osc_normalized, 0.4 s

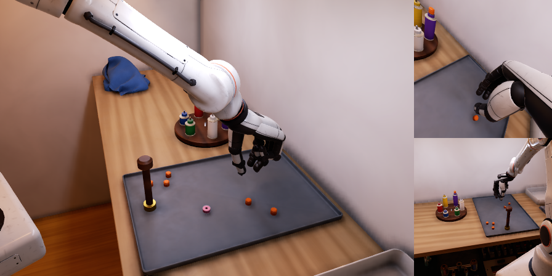R 658 -255 97, 0 1 -100, 99 -15 0, 19, tips 21 46 177, 34 86 178, 9 86 177, -14 57 94, -30 55 85. Base. Camera 112 -676 603, 58 62 -53, 73 -68 1

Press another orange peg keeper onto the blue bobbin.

[-0.142, -0.167, -0.149, 0.000, 0.000, 0.000, 0.72, 0.000, 0.000, 0.000, 0.000, 0.000, 0.000, 0.000, 0.000, 0.000, 0.000, 0.000, 0.000, 0.000, 0.000, 0.000, 0.000, 0.000, 0.000]
